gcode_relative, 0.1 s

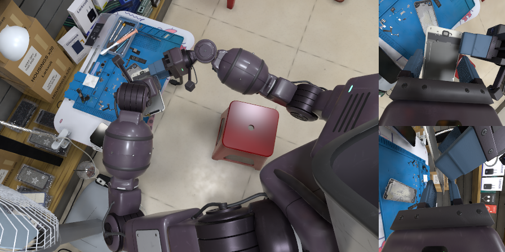R 759 211 217, 11 97 -21, 3 21 98, 28. L 721 261 228, 50 -23 -83, -11 -97 20, 76. Camera 336 277 1017, 26 -11 -96, -41 -91 0

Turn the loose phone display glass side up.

T1 G91 G1 X0.2 Y3.1 Z-0.6
T2 G91 G1 X0.0 Y0.0 Z0.0 A0.0 B0.0 C0.0 S65.8
